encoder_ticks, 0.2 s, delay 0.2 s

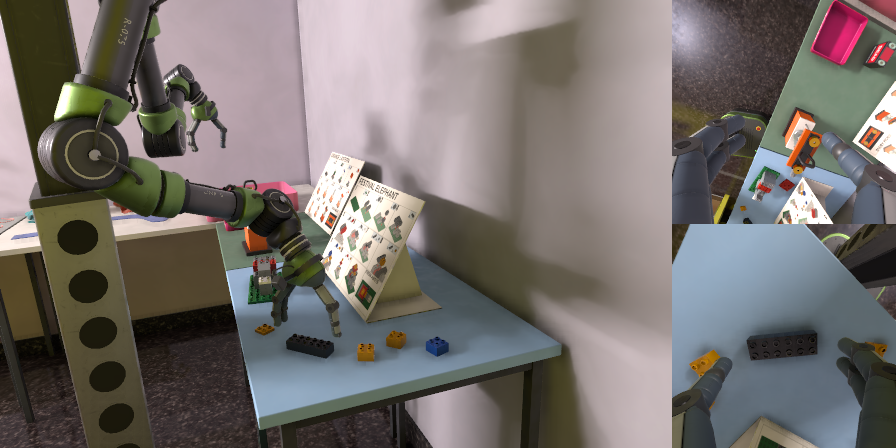R joints -12 -33 103 -43 -63 -91, 246 -253 60, -1 1 -100, -51 86 1, 115, tips 0 -67 146, 12 66 147, -12 66 147. L joints 66 13 113 35 -102 133, 324 613 363, 0 0 -100, 100 8 0, 84, tips 0 51 146, 12 -50 147, -12 -50 147. Torso joints 830. Base. Camera -111 -1032 492, 47 84 -26, 86 -50 -6
1916,1670,3220,1564,1334,1009,115,0,-67,146,12,66,147,-12,66,147,2798,2200,3331,2449,892,3567,84,0,51,146,12,-50,147,-12,-50,147,830,0,0,2048

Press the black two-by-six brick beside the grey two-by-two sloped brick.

1927,1699,3136,1543,1389,1043,105,0,-61,146,12,59,147,-12,60,147,2798,2200,3331,2449,892,3567,84,0,51,145,12,-50,147,-12,-50,147,830,0,0,2048
